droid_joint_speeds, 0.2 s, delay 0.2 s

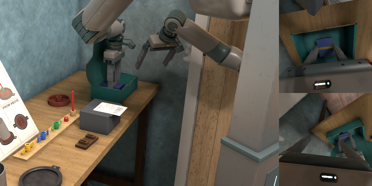R joints 5 12 -37 124 -14 -98 47, 505 -134 150, 55 -12 -83, 21 98 0, 128. L joints 48 5 -71 63 47 -82 85, 616 -15 42, 0 -2 -100, -51 86 -1, 63. Torso joints 930. Base. Camera -508 824 575, 69 -61 -37, -64 -76 6

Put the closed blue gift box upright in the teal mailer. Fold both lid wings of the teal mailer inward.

[0.00, 0.00, 0.00, 0.00, 0.00, 0.00, 0.00, 0.00, 0.00, 0.00, 0.01, 0.00, -0.01, -0.01, 0.04, 0.34, 0.000, 0.000, 0.000, 0.00]
